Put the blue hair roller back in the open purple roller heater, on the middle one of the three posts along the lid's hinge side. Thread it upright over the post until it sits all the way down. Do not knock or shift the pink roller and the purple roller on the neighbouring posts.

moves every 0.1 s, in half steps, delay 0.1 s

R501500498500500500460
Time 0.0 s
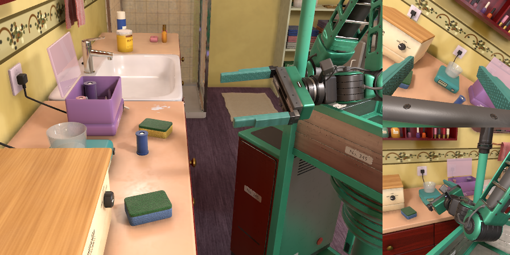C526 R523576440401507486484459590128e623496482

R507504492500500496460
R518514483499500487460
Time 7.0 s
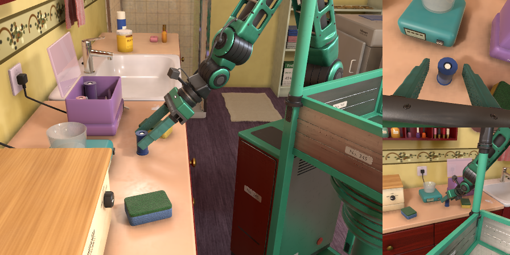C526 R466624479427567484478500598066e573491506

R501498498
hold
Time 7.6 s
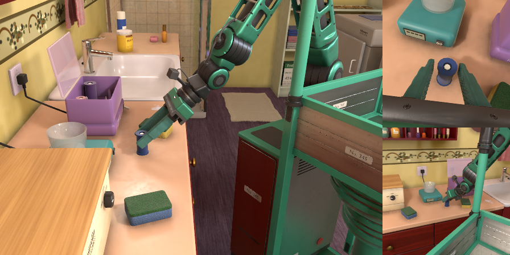C526 R466624480427567484478500598035e573492506

hold
hold
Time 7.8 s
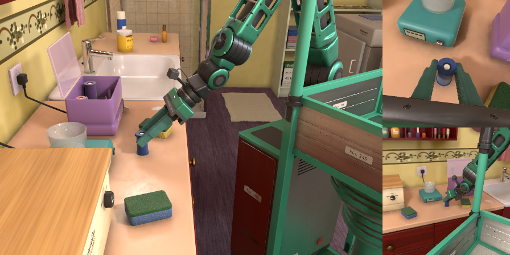C526 R466624480427567484478500598034e573492506

R502496496500500500493
R501480498500500500504
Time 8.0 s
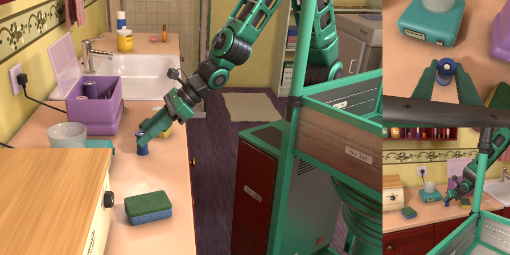C526 R466624480427567484478500598034e573492506

R500462500
R495440507
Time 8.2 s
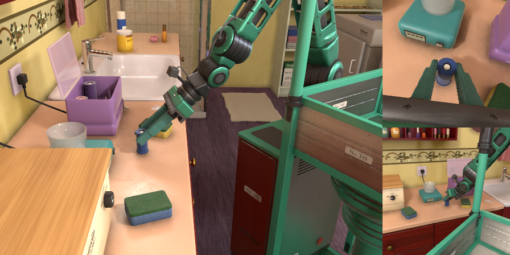C526 R466622480427566484478500598034e574491507

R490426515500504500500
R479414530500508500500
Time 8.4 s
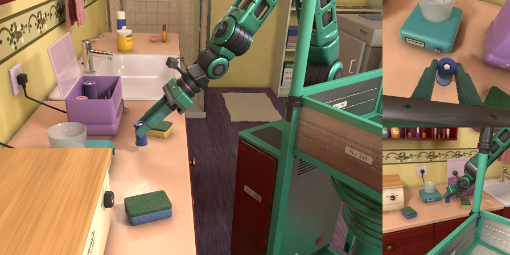C526 R465615481427566484478500598034e577488510

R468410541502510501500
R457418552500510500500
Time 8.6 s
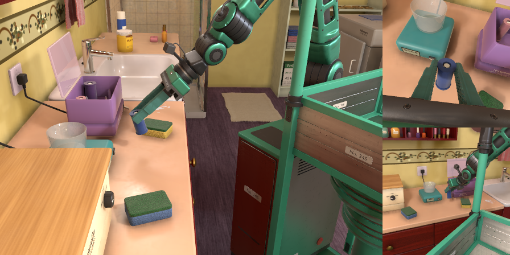C526 R462606485427567486482500598034e581485516

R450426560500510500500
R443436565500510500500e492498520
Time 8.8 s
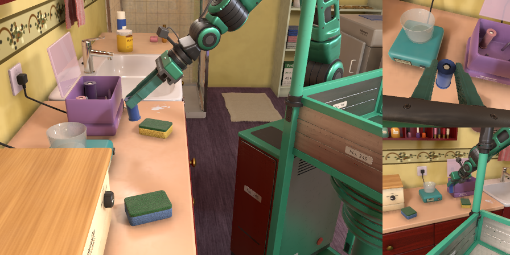C526 R457597491426567489485500599034e584483521

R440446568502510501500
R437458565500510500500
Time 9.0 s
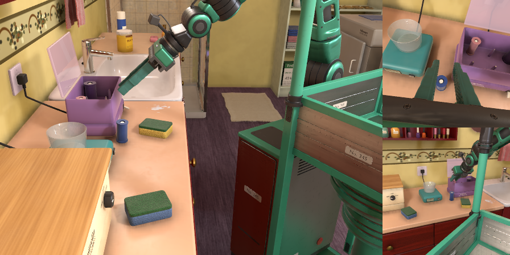C526 R451591498426567492489500599028e585483523

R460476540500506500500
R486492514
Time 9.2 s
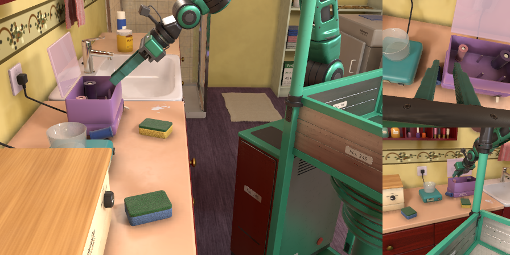C526 R444587505426567494492500600028e583483524

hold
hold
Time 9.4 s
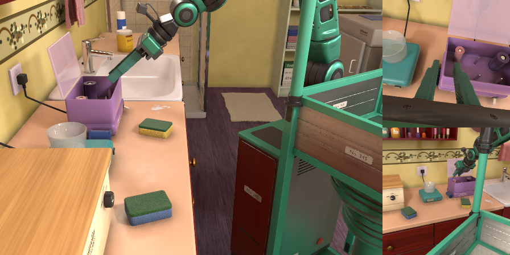C526 R444587505426567494493500600028e583483524

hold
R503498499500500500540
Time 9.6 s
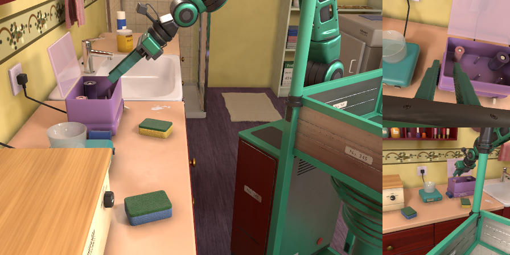C526 R444587505426567494493500600028e582483524

R503498499500500500540
R501498498500500500540
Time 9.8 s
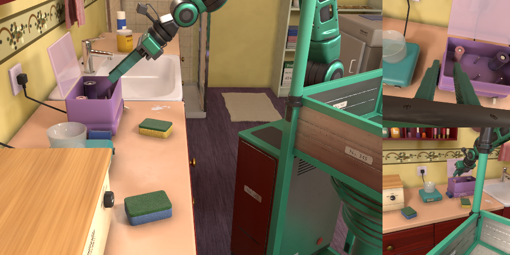C526 R444587506426567494493500600028e583483524

R502498496500500500540
R501498498500500500521
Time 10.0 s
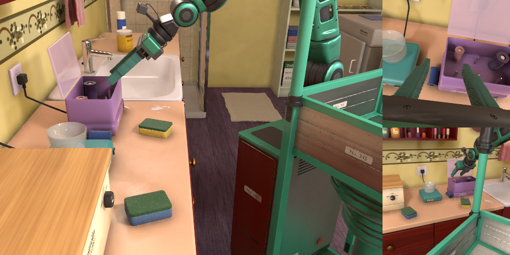C526 R444587506426567494493500600068e583483524

hold
hold
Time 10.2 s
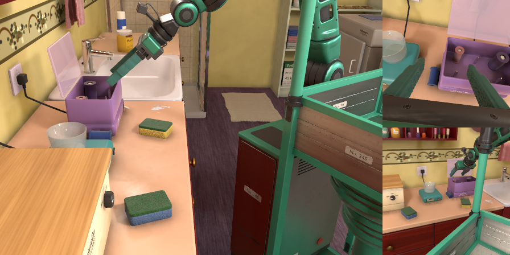C526 R444587506426567494493500600086e583483525

hold
hold
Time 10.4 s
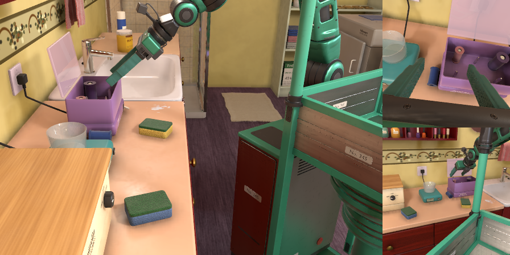C526 R444587506426567494493500600086e583483525

hold
R500502494499508497500
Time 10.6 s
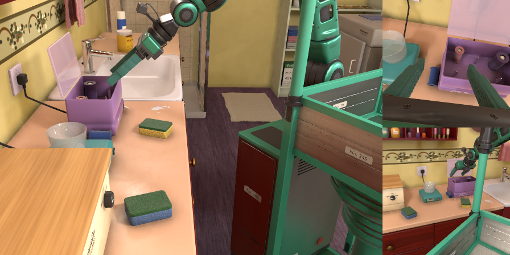C526 R444587506426567494493500600086e583483525

R498504488495518496500
R495506485492526493500
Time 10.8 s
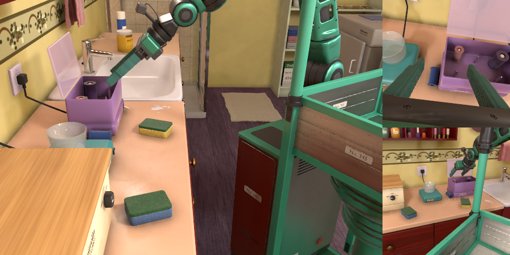C526 R444587505427568496496501600086e582483524

R494506487491530490500
R494508483491534490500
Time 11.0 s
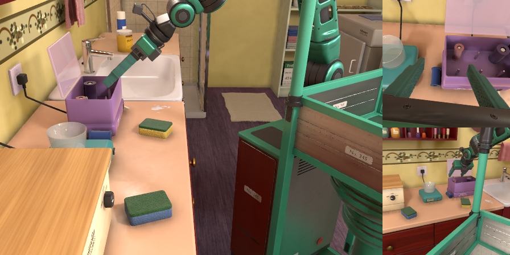C526 R443588504428570501507505600086e581484521

R495510481491536490500
R494510483491536490500
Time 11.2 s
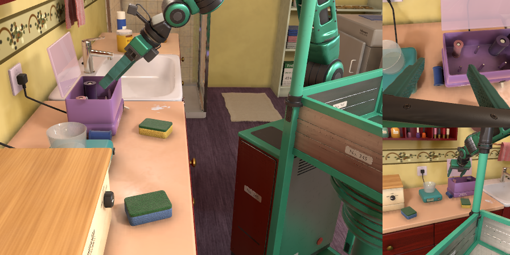C526 R442589502432573508520508598086e579486518

R495510485491534490500
R496514483491534490500
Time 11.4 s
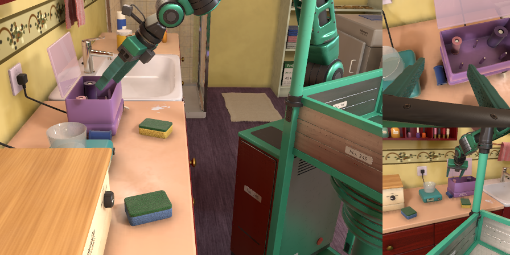C526 R442590501436576514533510594086e576488514

R495514485491534490500
R495514485491536490500
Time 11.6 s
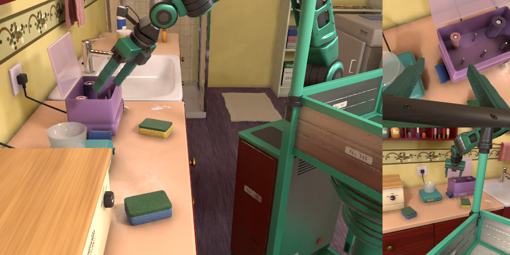C526 R441592499441579519544512589086e572490511

R495514485491536490500
R495516485491534490500
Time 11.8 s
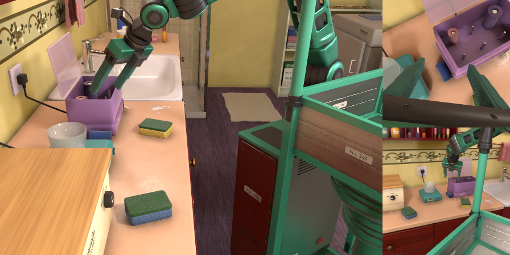C526 R441593498447582524557513581086e569493507

R494516487491534490500
R496518488489536489500
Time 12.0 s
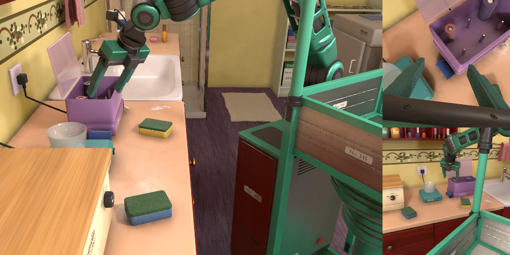C526 R440595497454584527567514573086e565496504

R498518488489534489500
R496520490489534489500
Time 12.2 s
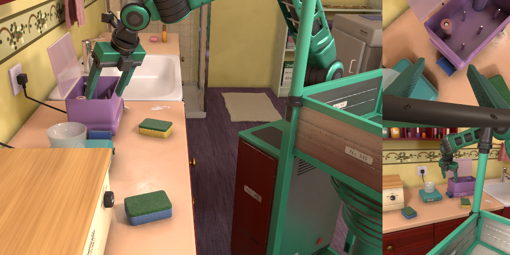C526 R440597495461587529576513563086e560500501

R496520488491534490500
R497522490491536490500
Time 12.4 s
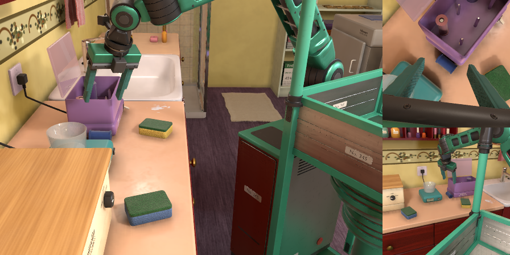C526 R439599494468590530584512552086e556503500

R499520493490534492500
R499520493489534489500
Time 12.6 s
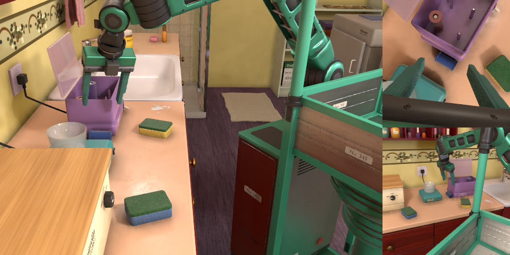C526 R439602494475592531591511540086e551507498

R499522493489536489500
R499524493491536490500
